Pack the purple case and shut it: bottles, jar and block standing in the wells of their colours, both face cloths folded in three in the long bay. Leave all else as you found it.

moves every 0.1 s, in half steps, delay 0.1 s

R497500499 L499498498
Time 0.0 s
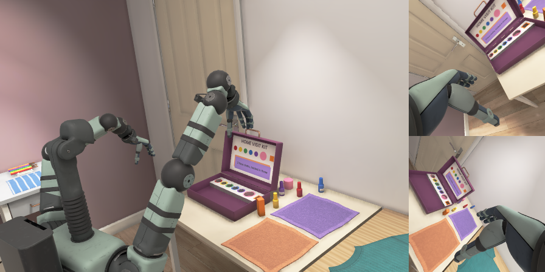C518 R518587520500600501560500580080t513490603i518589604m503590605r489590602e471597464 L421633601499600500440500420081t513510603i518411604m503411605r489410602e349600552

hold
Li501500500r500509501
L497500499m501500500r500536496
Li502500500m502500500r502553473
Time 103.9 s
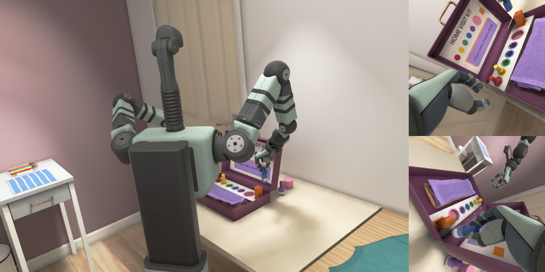C518 R546662606509599514423499564009t513528604i520551606m505549605r492536547e557551561 L478664658500600501403500475025t513479604i520442605m505442605r491466556e401575625

R438518574501514502500
R432522574501528502500
R434522567502544499500
R436524555502558499500
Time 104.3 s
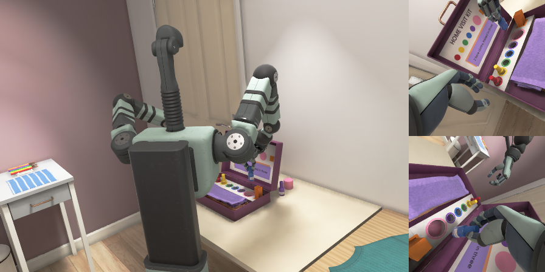C518 R534666620510599512433498574009t513528604i520551606m505549605r492536547e551554572 L478664658500600501403500475025t513479604i520442605m505442605r491466556e401575625

R441524543500564500500
R444524536500566500500
R453524529502564499500
R459526522502556499500e408528533
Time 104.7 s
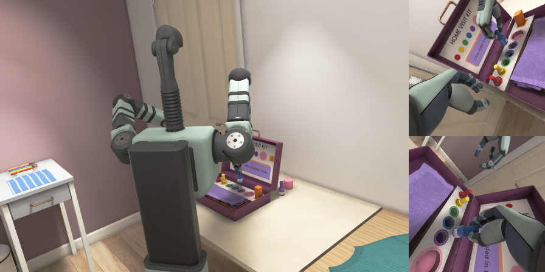C518 R522672630515599506474499596009t513528604i520551606m505549605r492536547e528556584 L478664658500600501403500475025t513479604i520442605m505442605r491466556e401575625

R473524515502542499500e458530525
R489520506503526501500e484526520
R500510500e493516511
R502502499500504500500e499506504
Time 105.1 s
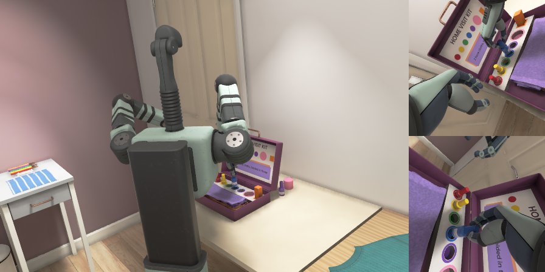C518 R516677633516599503500497600009t513528604i520551606m505549605r492536547e515562590 L478664658500600501403500475025t513479604i520442605m505442605r491466556e401575625

R501498497
hold
hold
hold
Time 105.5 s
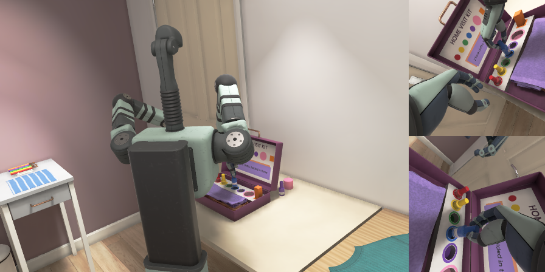C518 R516677632516599502500498600009t513528604i520551606m505549605r492536547e515562590 L478664658500600501403500475025t513479604i520442605m505442605r491466556e401575625

R504500499
R506500498
hold
hold
hold
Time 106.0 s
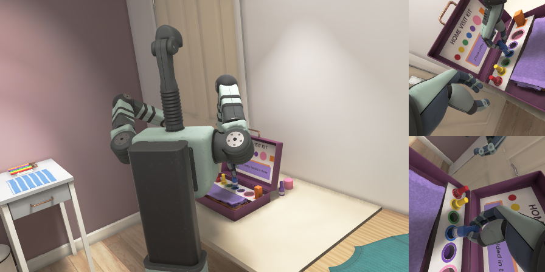C518 R517677633516599502500498600009t513528604i520551606m505549605r492536547e515562590 L478664658500600501403500475025t513479604i520442605m505442605r491466556e401575625

R499500496
R498504494e512508504
R500506494503500501500e522512508
R501508496e524512509
R501510497e518514509
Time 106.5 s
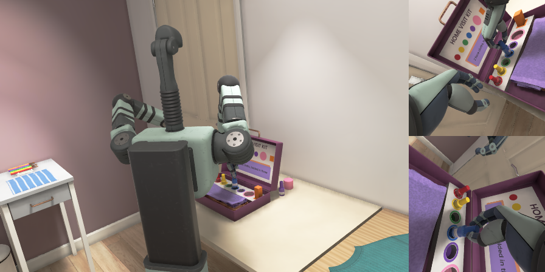C518 R517678632515599503500497600009t513528604i520551606m505549605r492536547e519564591 L478664658500600501403500475025t513479604i520442605m505442605r491466556e401575625

R501510497
R499510498
R499510498
R499510496
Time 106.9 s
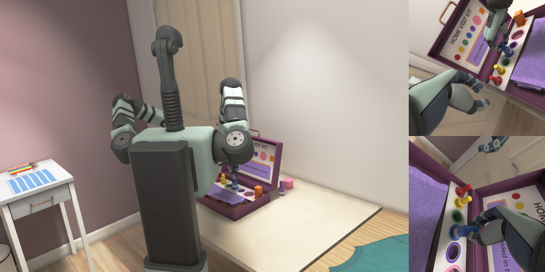C518 R517681632516599503500497600009t513528604i520551606m505549605r492536547e519566592 L478664658500600501403500475025t513479604i520442605m505442605r491466556e401575625

R501510496
R501510497t501515496i499490497m500494497
R501510497
R499510498
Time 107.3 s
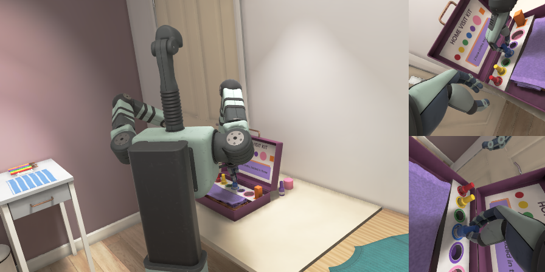C518 R517683632516599503500497600009t512528605i520550606m505549605r492536547e519568593 L478664658500600501403500475025t513479604i520442605m505442605r491466556e401575625

R499510498
R501510497
R501510497e515514508
R499508498e519514506
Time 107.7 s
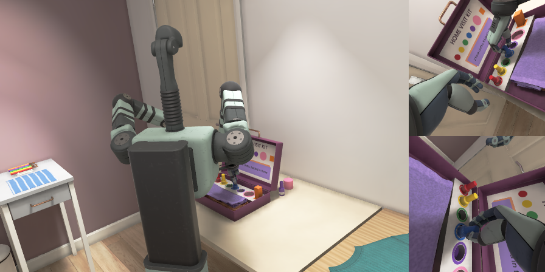C518 R517685632516599503500496600009t511528605i521550606m506550605r492536547e520571595 L478664658500600501403500475025t513479604i520442605m505442605r491466556e401575625

R501498497t504515495e496500499
hold
hold
hold
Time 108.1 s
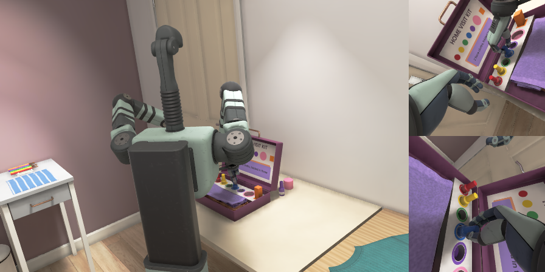C518 R517685632516599503500497600009t512528605i521550606m506550605r492536547e519570595 L478664658500600501403500475025t513479604i520442605m505442605r491466556e401575625

hold
hold
Rt503511497i498494498m499495498
Rt501503499i499498499m500499499
Rt500499500i500501500m500501500
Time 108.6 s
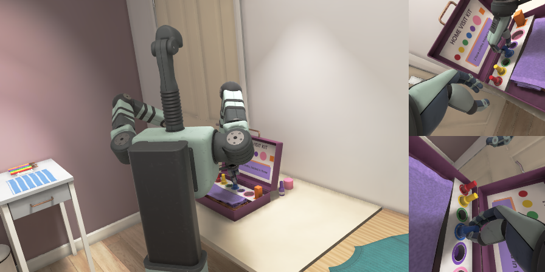C518 R517685632516599503500497600009t512528605i521550606m505550605r492536547e519570595 L478664658500600501403500475025t513479604i520442605m505442605r491466556e401575625

hold
Ri500501500m500501500
Rt500499500m500501500
Rt500497500i500503500m500504500
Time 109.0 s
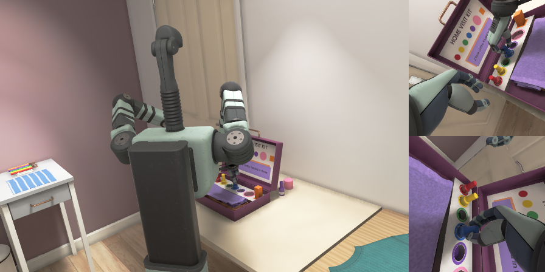C518 R517685632516599503500497600013t512526605i521552606m505551605r492536547e519570595 L478664658500600501403500475025t513479604i520442605m505442605r491466556e401575625

Rt501493499i500507499m500508499r500499503
Ri499507499m500507500r500499504
Rt501497500i499504500m500503501r500499505
Rr500499505
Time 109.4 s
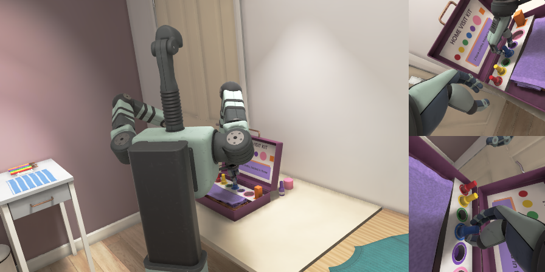C518 R517685632516599503500497600024t512521604i521558605m505558605r492535550e519570595 L478664658500600501403500475025t513479604i520442605m505442605r491466556e401575625

Ri500499500m500499500
R499496498i500499500
R499482498r500500501
R501468496
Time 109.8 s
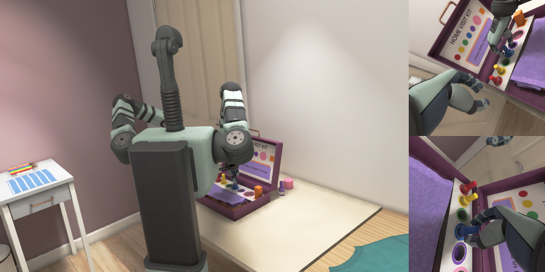C518 R517685632516599503500497600025t513520605i520558605m505558605r492534555e519570594 L478664658500600501403500475025t513479604i520442605m505442605r491466556e401575625

R506458492500496500500
R515456482498488501500t500499500i500501500m500501500
R538462458499474503500t500496500i500505500m500505500
R560470433499460503500t500492500i500508500m500508500
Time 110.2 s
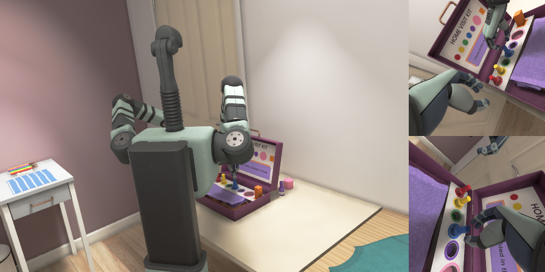C518 R518677631516599503496497600025t513520605i520558605m505558605r492534555e522563590 L478664658500600501403500475025t513479604i520442605m505442605r491466556e401575625

R573480421499452504500t500490500i500510500m500510500e635482438
R576486419497450505500t500489500i500511500m500511500e619496435
R579488416499452504500t500489500i500511500m500511500e619502420
R579490414499454504500
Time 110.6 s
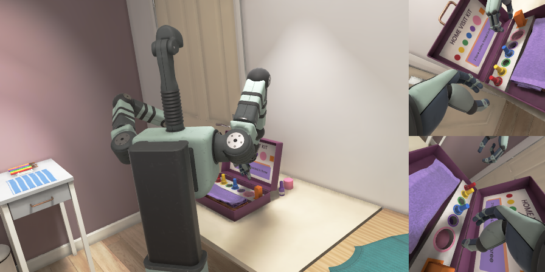C518 R533673615511599506465498594047t512510605i520569606m506569605r492534555e549558577 L478664658500600501403500475025t513479604i520442605m505442605r491466556e401575625

R581492414499458503500
R580492418499464503500
R579496427496474501500
R579498440496480501500
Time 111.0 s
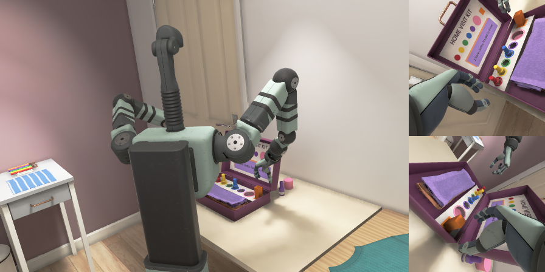C518 R552671596506599508437497578061t512502605i520577606m506576605r492534555e569558554 L478664657500600501403500475025t513479604i520442605m505442605r491466556e401575625

R583500457496488501500
R588504474496494501500
R587510502494502502500
R579514533495508504500
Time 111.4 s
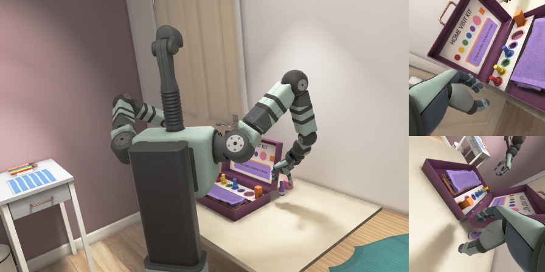C518 R571672588504600506431498573062t512502605i520577606m506577605r492534555e574562549 L478664658500600501403500475025t513479604i520442605m505442605r491466556e401575625

R563514563497512503500
R545514584496516501500
R524512595496516501500
R506510599498516501500
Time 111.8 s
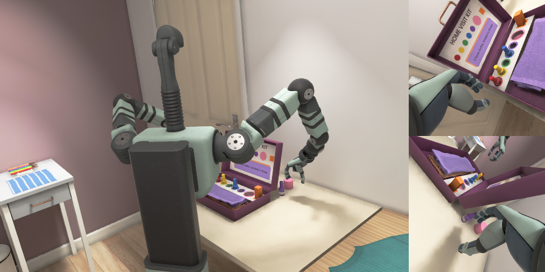C518 R583675603502600502439499579062t512502605i520577606m506577605r492534555e578571555 L479664658500600501403500475025t513479604i520442605m505442605r491466556e401575625

R495508603498516501500
R489510605499514503500
R487512587499512503500
R488512559498508501500
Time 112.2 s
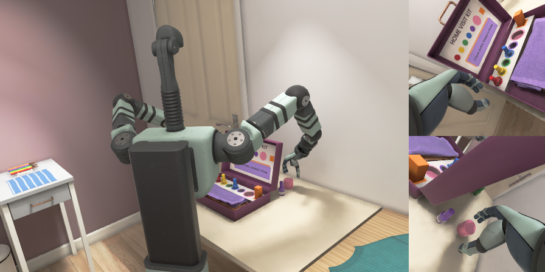C518 R583677623500600500446500584062t512502605i520577606m506577605r492534555e576577564 L478664658500600501403500475025t513479604i520442605m505442605r491466556e401575625

R491506528500504500500
hold
hold
hold
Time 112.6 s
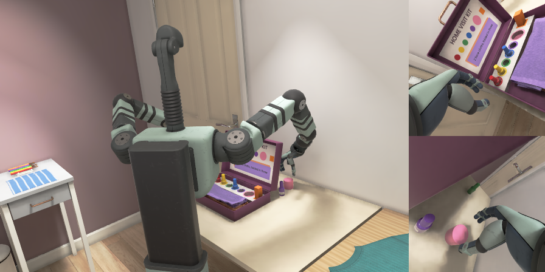C518 R581679631499600499450500586062t512502605i520577606m506577605r492534555e575580569 L478664658500600501403500475025t513479604i520442605m505442605r491466556e401575625

R497498499
hold
hold
R496496499
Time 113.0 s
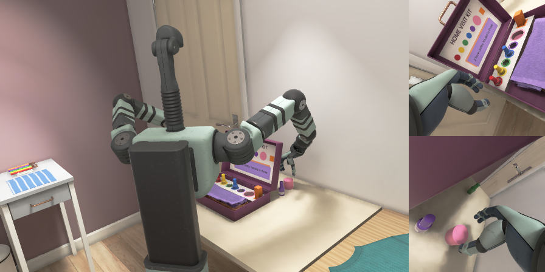C518 R581679631500600500450500586062t512502605i520577606m506577605r492534555e575580569 L478664658500600501403500475025t513479604i520442605m505442605r491466556e401575625

hold
hold
hold
R499518498
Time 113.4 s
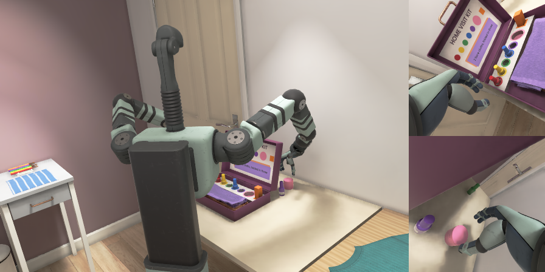C518 R581679631500600500450500586062t512502605i520577606m506577605r492534555e575580569 L478664658500600501403500475025t513479604i520442605m505442605r491466556e401575625

R499538498501500497500t500499500i500499500m500498500
R501548496t500502500i500496500m500496500
R501542497
R499534496
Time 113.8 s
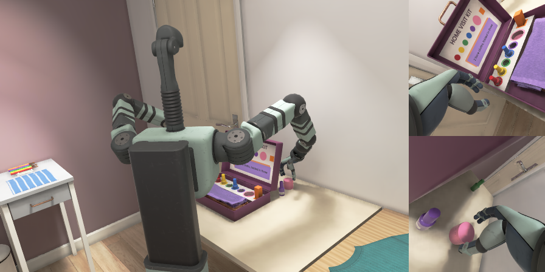C518 R581688631501600500450500586057t512503605i520574606m505573605r492534555e576587571 L478664658500600501403500475025t513479604i520442605m505442605r491466556e401575625

R497524499t500502500
R497512499
R497502499t500498500m500499500
Rt500503500i500497500m500497500
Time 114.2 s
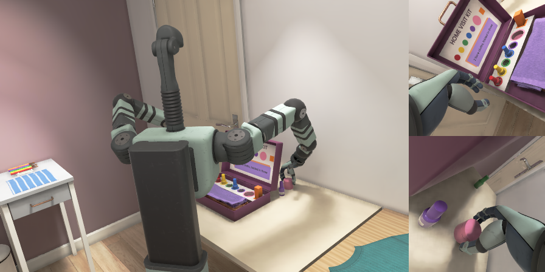C518 R581692631501600500450500586056t512504605i520573606m505572605r492534555e576590572 L478664658500600501403500475025t513479604i520442605m505442605r491466556e401575625

Rt500499500i500499500m500499500
Rt500502500i500497500m500496500
Rt500502500i500496500m500495500
Ri500496500m500495500
Ri500495500m500495500
Rt500502500i500495500m500495500
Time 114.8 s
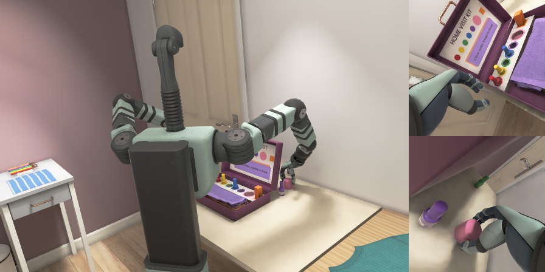C518 R581692631501600500450500586048t513507605i520568606m505566605r492534555e576590572 L478664658500600501403500475025t513479604i520442605m505442605r491466556e401575625

Ri500495500m500495500
Rt500502500i500494500m500494500
Rt500498500i500494500m500499500
Rt500501499i500498499m500498499
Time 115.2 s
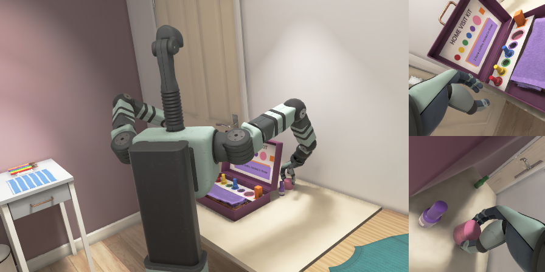C518 R581692631501600500450500586042t513507605i520562606m505561606r492534555e576590572 L478664658500600501403500475025t513479604i520442605m505442605r491466556e401575625

Rt501510499i499497499m500496498r500500499
Rt501518498i499495498m500493497r500500497
Rt501518499i499493499m500493498
Rt501519498i499490499m499490498
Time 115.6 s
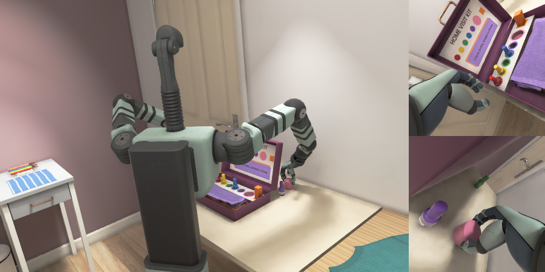C518 R581692631501600500450500586040t513508604i520561605m506560605r492534553e576590572 L478664658500600501403500475025t513479604i520442605m505442605r491466556e401575625

Rr500500498
Ri499490498r500500498
Rm500490497r500500498
hold
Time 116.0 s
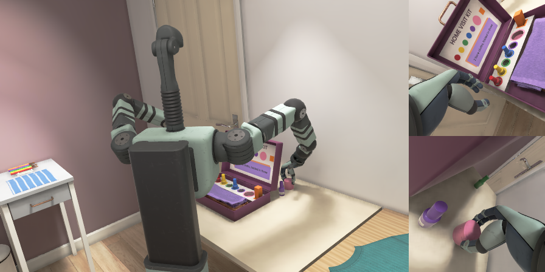C518 R581692631501600500450500586039t513508605i520560606m505559606r492534551e576590572 L478664658500600501403500475025t513479604i520442605m505442605r491466556e401575625

Rt500518498r500500498
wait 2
R499484498r500501499
R499472496
R499468492
